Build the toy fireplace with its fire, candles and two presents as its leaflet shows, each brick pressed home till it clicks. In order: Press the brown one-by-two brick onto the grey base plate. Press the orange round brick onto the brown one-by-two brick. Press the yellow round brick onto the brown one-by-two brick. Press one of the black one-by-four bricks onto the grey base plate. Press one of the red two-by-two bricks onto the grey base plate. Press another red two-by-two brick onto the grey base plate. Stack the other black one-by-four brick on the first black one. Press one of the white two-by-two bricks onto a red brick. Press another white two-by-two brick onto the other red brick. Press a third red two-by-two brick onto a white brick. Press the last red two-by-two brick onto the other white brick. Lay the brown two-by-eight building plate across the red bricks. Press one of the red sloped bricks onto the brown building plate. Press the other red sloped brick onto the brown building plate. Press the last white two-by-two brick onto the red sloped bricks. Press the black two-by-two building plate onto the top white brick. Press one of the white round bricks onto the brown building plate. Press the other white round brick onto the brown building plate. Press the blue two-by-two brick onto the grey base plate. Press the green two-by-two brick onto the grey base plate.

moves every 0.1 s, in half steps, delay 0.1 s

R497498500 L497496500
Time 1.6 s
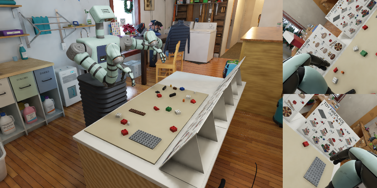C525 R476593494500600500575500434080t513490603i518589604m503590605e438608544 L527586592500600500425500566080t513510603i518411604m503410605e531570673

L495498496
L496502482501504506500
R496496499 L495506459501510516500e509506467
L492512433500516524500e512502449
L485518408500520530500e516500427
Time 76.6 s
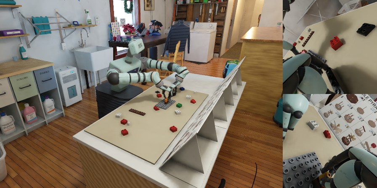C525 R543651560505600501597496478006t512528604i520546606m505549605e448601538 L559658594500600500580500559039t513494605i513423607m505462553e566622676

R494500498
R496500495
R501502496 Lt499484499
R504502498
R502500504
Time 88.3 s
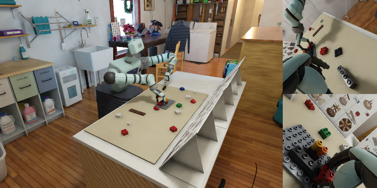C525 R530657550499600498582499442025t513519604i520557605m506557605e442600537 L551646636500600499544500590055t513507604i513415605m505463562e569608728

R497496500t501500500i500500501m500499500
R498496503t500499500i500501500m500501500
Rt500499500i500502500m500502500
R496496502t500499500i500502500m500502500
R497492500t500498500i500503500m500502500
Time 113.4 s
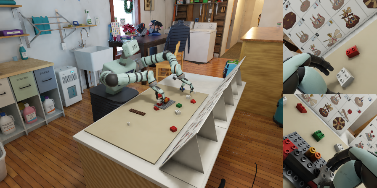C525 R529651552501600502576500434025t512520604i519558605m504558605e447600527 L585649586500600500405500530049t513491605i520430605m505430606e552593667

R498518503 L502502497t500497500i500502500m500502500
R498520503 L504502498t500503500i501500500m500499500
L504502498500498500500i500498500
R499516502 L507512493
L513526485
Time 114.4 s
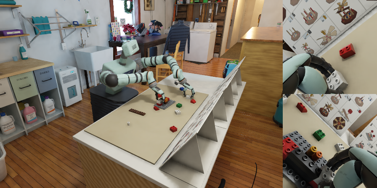C525 R529652552502600501575499434025t511520604i519558605m504558604e447600526 L588658582500600500404499529035t513484605i520437606m505437605e552600662

L500498500t500496500i500506500m500505500
Lt500500499i500506500m500505500
Lt500494499i500503499m500502499
Lt502481495i499508497m500507497
Lt503468489i498513495m500512495
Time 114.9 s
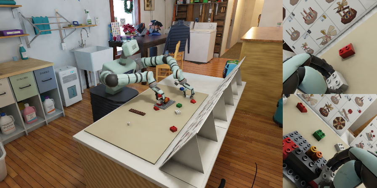C525 R529652552502600501575499434025t511520604i519558605m504558604e447600526 L589658582500600500404500529028t513483604i520442605m505442605e552600661

Lt504466487i498516495m500514494
Li498517495m499515494
hold
L502498501
hold
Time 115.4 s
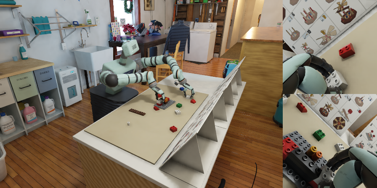C525 R529652552502600501575499434025t511520604i519558605m504558604e447600526 L589658582500600500404500529025t513480604i520442605m505442605e552600662

hold
R498506503t503525491i499486496m500489496 L500474500
R498498503t501509498i500495499m500496499 L500450500
R498498503t500499500i500501500m500501500 L499444502e491474496
R498498503t500499500 L498452503
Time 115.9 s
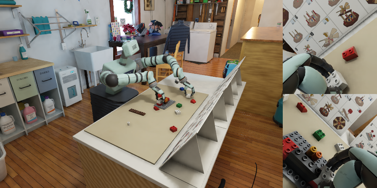C525 R529652552501600502575500434027t512519604i519558605m504559604e447600526 L589652582499600500404499529025t513480604i520442605m504442605e551595662

Rt500499500i500502500m500502500 L498470503
R498496503t500499500i500502500m500502500
R499480502t500494500i500506500m500506500
R501462496t501494500i500507500m500507500
R506462475500506500500t501496500i500504500m501504500
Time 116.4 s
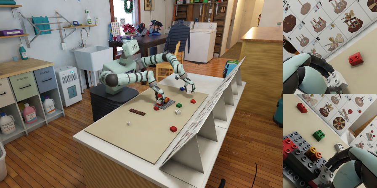C525 R529649552501600502575500434037t511514604i519563605m504564605e446598527 L589647582500600500404500529025t513480604i520442605m504442605e551594662

R513474448500512500500t501499500i501501500m501500500
R520488428498516499500
R524500416497518500500t500498500i501503500m500502501
R523504413499520502500i500503500 L499498502
R522504415497520500500
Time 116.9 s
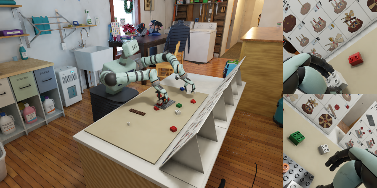C525 R533645534500600502566501425043t512511604i520567605m505567605e446599526 L589647582500600500404500529025t513480604i520442605m504442605e551594662

R520504421496520499500
R517504429497518500500m500501500
R513502448497512500500
R509500467498508499500
R503498485
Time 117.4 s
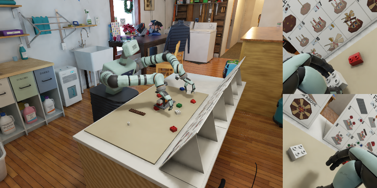C525 R538647515500600501554501416046t512510604i520569605m505569606e450602527 L589647582500600500404500529025t513480604i520442605m504442605e551594662

R500498497498502499500
hold
hold
hold
hold
hold
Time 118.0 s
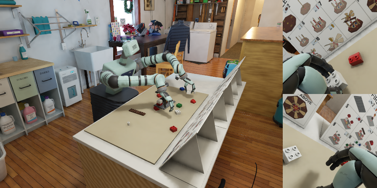C525 R539647513500600500553500415046t512510604i520569605m505569606e450603527 L589647582500600500404500529025t513480604i520442605m504442605e551594662

L496498505
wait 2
L499496502
hold
B502496500
B507487500
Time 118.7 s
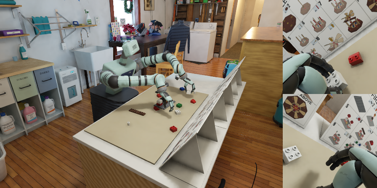C525 R539647513500600500553500415046t512510604i520569605m505569606e450603526 L589647582500600500404500529025t513480604i520442605m504442605e551594662

B514474501
B521462501
B525455501
L496498495501500498500 B526453501
B524456501
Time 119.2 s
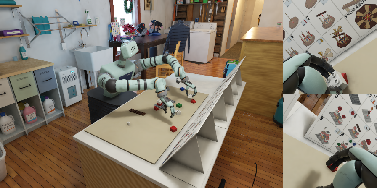C525 R538648489500600501553500415046t512510604i520569605m505569606e449603503 L587647558500600501404500529025t513480604i520442605m504442605e549594639

B520463501
B514474500
R500492510 B507487500
hold
hold
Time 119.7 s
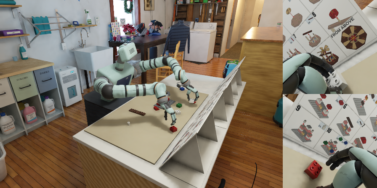C525 R537647477500600500553500415046t512510604i520569605m505569606e448602490 L586647545500600500404500529025t513480604i520442605m504442605e548593626

hold
hold
hold
hold
hold
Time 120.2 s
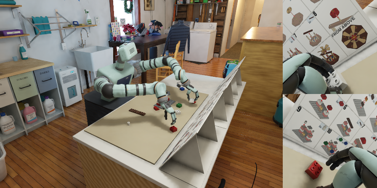C525 R537647476500600500553500415046t512510604i520569605m505569606e448603490 L586647545500600501404500529025t513480604i520442605m504442605e548594626

L478496516500506500500
L457496528500512500500
L439494540499516502500
L423492548499520502500
L414492554499522502500
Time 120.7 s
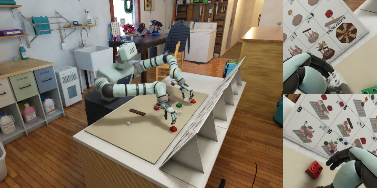C525 R537647476500600500553500415046t512510604i520569605m505569606e448603490 L574646553501600500408501540025t513480604i520442605m504442605e550589637

L410494556500522503500
L411494554500524503500
L413494555500524503500e496482549
L418494552500522503500e496484546
L427498546500518503500
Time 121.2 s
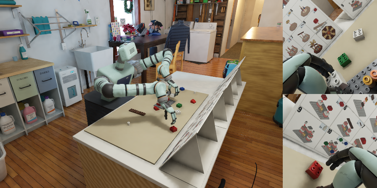C525 R537647477500600500553500415046t512510604i520569605m505569606e448603490 L550645568500600498419501559025t513480604i520442605m504442605e550583653

L454512529502512501500t503468487i497518494m500515494
L479522512
L492516504
L496504502500500503500
hold
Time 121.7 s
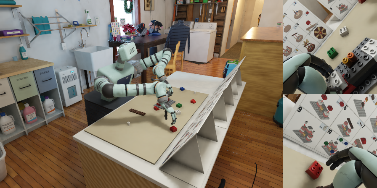C525 R537647476500600500553500415046t512510604i520569605m505569606e448603490 L544649571499600499423500563025t513480604i519442605m505442605e550584655

L498496503
R500498500
R512510494 L497500498500502500500
R523524489500498500500 L494502495
R525532486 L497502498501502498500
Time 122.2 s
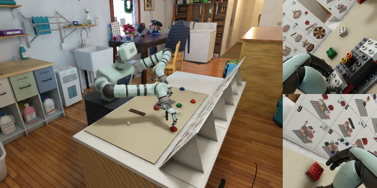C525 R540650475500600500554500416046t512510604i520569605m505569606e451605491 L543650571499600499423500564025t513480604i519442605m505442605e550585655

R519534487t501503500i500497500m500497500 L500502500
R511530495t501505500i500495500m500495500 L499502502500500500500
R502524501t500505500i500495500m500495500 L499502502
R499514502t500504500i500495500m500495500 L499504502
R499502502t500504500i500495500m500494500 L499508502
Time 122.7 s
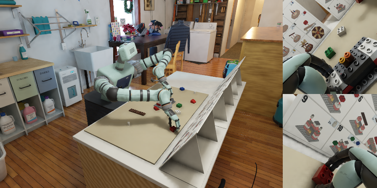C525 R543658473500600500554500416036t513515604i520563605m505563606e454609491 L544651571499600499423500564025t513480604i519442605m505442605e551585654

Ri500495500m500494500 L499516502
Rt500504500i500495500m500494500 L499522502
Rt500499500i500495500m500494500 L499524502
Rt500501500i500499500m500499499
Rt501514497i499495498m500494497
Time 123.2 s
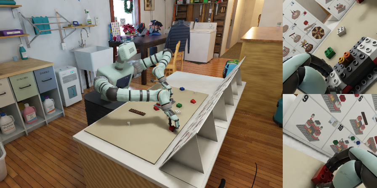C525 R542658473500600500554500416029t513515605i520558606m505557606e454610492 L544651570500600499423501564025t512480604i518442605m505442604e551586654

Rt502528492i499490497m500490495
Rt503534487i498485495m499485493
hold
R501496498t503532487i498484495m499483493
hold
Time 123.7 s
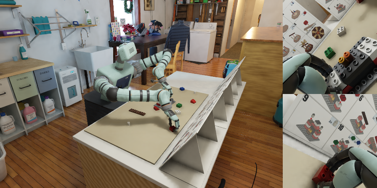C525 R542658473500600500554500416025t513519604i520558605m505557605e455610492 L544652570500600499423501564025t512480604i518443605m505443604e551586654

hold
hold
L498510503
L498502503
L498502503
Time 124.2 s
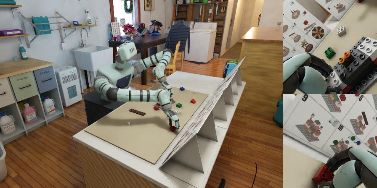C525 R543658473500600500554500416025t513519604i520558605m505557605e454610492 L544651570499600499423500564025t512480604i518442605m505442604e551586654

L498502503
hold
hold
L498500503
L499496502
L499492502
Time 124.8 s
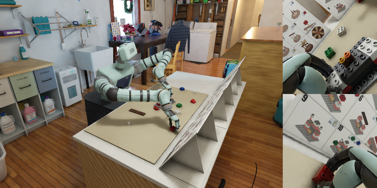C525 R543658473500600500554500416025t513519604i520558605m505557605e454609491 L544651571499600499423500564025t512480604i518442605m505442604e551585654

L499490504
L498492503
hold
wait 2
R499498502
L499498502
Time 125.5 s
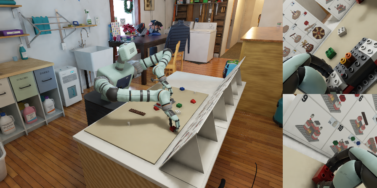C525 R543658473500600500554500416025t513519604i520558605m505557605e454609491 L544650571499600499423500564025t512480604i518442605m505442604e550585654

hold
L497500500497500500500
L498500499
L500500500
L500502500
L499506502
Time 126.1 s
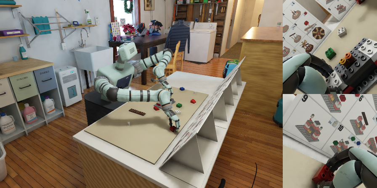C525 R543658473500600500554500416025t513519604i520558605m505557605e454609491 L544651570499600498423500564025t512480604i518442605m505442604e551586654

L499506502
L499508502
L499516502
L499522502
hold
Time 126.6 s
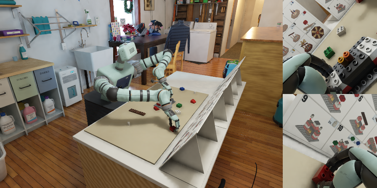C525 R543658473500600500554500416025t513519604i520558605m505557605e454609492 L544652570500600498423501564025t512480604i518442605m505442604e551587654

L498516503
hold
hold
R498476506 L499506502t503475492i500513497m500511497
R497456518500498500500 L499498502t501491498i500504499m500504499
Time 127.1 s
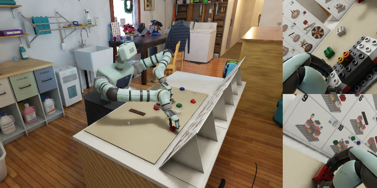C525 R543656473500600500554500416025t513519604i520558605m505557605e454609492 L544652570499600498423501564025t512480604i519442605m505442604e551587654

R492458549500494500500 L498498503t500501500i500499500m500499500
R483470581500490500500 Li499499500
R478476598500488500500 Lt500501500i499498500m500498500
R479480604502486501500 L498494503t500502500i499498500m500498500
R479482604502486501500 L499474502t500506500i500494500m500494500
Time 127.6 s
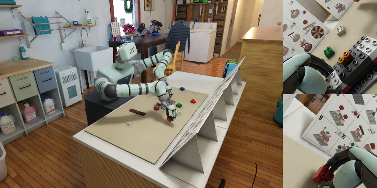C525 R539649494501600500562499421025t513519604i520558605m505557605e451603491 L544652571499600498423500564031t512483604i518439605m505439605e551586654

R479482604500488503500e512472514 L499452502500502500500t500506500i501493500m500493500
R479482604500488503500 L495450511501516498500t500504500i502496500m500496501
R478482605502488501500 L491460523501532498500t500501500
R480484606502488501500 L492476524500546500500
R481482605502486501500 L494492523500556500500t500499500
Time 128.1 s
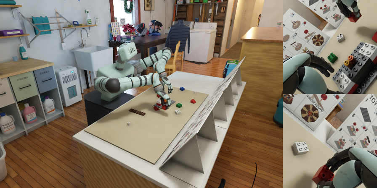C525 R534645522500600499570499429025t513519604i520558605m505557605e455595496 L542642574499600499440500580042t512488604i520434605m505434605e550585664

R482482603502486501500 L495502521500558500500m501500500
R480484602502488501500 L493504520500558500500
R480486596502488501500 L493504520500558500500
R481488585502488501500 L493504520500558500500e501522523
R487506555 L491504519500560500500
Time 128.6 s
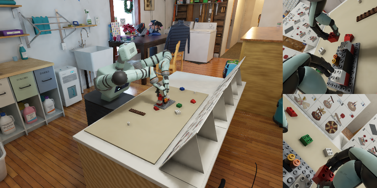C525 R529641549500600500578500438025t513519604i520558605m505557605e464587505 L541643580499600499492501600041t512487604i520434605m506434605e551593676

R492520524 L493504517500560500500t500503500i500497500m500497500
R497516508t502532487i498483494m500484493 L493504517500558500500
L491504519500558500500i500498500
L491504519501560498500
L491504519501560498500
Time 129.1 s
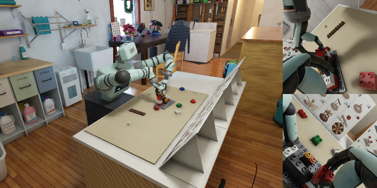C525 R529644552500600500579500438025t512519604i520557605m506557605e466588507 L540645585500600499547501588046t512490604i520431605m506431605e552599678

L491504519501558498500
L493504520501558498500e510514475
L493504517502556501500e511510468
L492502514502550501500
L493502513501540498500
